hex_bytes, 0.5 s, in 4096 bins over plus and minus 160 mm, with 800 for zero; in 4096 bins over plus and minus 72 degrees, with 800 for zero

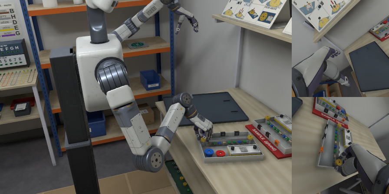R 232 764 1072, -1 100 -1, 94 1 -35, 15, tips 16 26 124, 15 66 125, 6 45 69, -10 42 62, -21 40 56. L 209 350 1526, 0 100 0, -97 0 -23, 96, tips 15 12 123, 21 -106 124, 4 -106 125, -13 -107 122, -28 -104 102. Base. Camera 814, -3 44 90, 100 6 0

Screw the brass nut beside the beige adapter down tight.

800800800800800800FE076489B7F689076C7F0800800800800800800800800800800800800800800800000800800800800800800800800800800800800800800800800800800
